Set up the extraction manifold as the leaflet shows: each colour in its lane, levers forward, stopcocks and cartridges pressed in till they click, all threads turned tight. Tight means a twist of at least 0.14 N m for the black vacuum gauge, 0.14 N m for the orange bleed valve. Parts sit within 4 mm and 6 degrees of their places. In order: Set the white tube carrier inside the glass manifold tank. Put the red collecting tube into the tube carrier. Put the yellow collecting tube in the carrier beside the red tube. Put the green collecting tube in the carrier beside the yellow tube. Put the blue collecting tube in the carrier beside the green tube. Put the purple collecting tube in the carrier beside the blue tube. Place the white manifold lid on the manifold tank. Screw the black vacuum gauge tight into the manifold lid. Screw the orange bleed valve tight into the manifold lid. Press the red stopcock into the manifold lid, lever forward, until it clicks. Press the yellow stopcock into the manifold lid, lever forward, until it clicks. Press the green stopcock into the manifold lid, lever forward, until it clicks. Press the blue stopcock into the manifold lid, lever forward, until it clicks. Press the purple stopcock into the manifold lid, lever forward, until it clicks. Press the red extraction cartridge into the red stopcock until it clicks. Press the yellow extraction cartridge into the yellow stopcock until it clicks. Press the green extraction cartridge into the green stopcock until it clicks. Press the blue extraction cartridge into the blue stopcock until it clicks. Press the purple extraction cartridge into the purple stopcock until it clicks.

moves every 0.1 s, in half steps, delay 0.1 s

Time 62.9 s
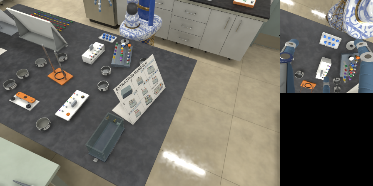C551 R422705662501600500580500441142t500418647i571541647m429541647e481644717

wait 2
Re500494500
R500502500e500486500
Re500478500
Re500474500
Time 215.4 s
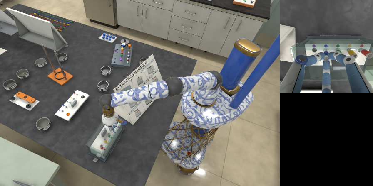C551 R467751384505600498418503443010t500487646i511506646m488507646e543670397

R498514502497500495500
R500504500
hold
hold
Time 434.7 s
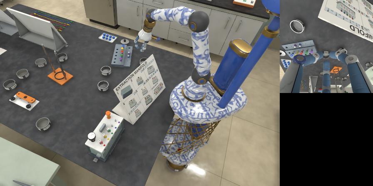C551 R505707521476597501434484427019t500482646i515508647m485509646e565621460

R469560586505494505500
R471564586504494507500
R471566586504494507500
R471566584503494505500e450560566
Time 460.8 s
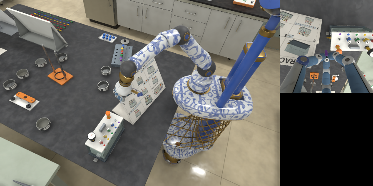C551 R479712403486599507419492442005t500490645i509505647m490505646e550638450

R464582446498504500500
R471586459
R481574475498502500500
R492556489
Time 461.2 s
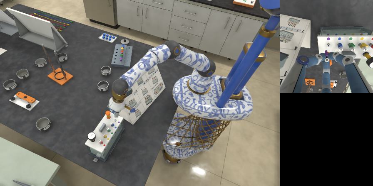C551 R473730393487599507417493444005t500491645i509506647m490506646e542651441

R498530498
hold
hold
hold
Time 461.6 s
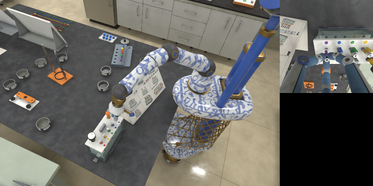C551 R473734393486599507417492444005t500491645i509506647m490506646e541652441

Rt501515491m523490485
hold
hold
R498498502
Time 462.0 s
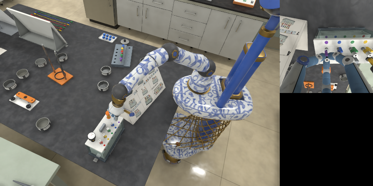C551 R473734393486599507417492444005t500491645i509506647m490506646e542652441

hold
R500500500
hold
hold
R500506502488502501500
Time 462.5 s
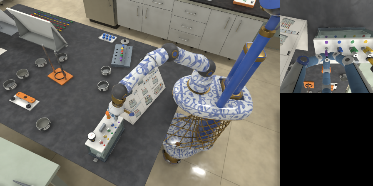C551 R473734393486599507417492444005t500491645i509506647m490506646e541652441

R501512504478506501500
R501512506482504500500
R500512502
R502512498
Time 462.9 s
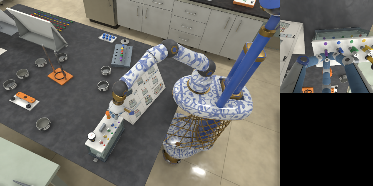C551 R473736393486599496416486448005t500491645i509506647m490506646e541650446

R500512500
hold
Rt501515491m523491485
Rt501514492
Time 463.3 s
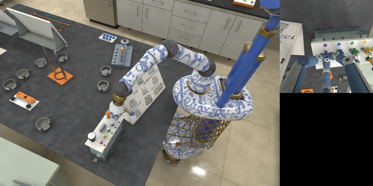C551 R473737393486599496416486448005t500491645i509506647m490506646e541650446

hold
R500504500
R500508500
R498514500
